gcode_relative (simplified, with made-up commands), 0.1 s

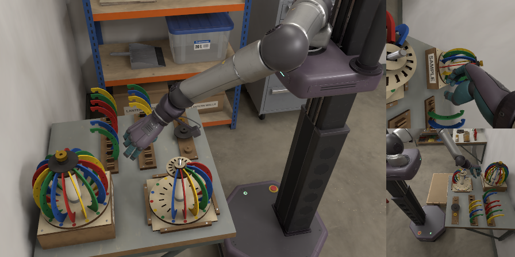R 608 127 184, 40 -32 -86, 70 71 6, 18, tips 15 30 124, 24 63 125, 6 63 125, -10 40 66, -21 39 60. Base. Camera 593 923 991, -15 -72 -67, -98 19 1

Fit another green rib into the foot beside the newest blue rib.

G91 G1 X7.0 Y-15.6 Z-0.7 A0.0 B0.1 C6.7 S18.1
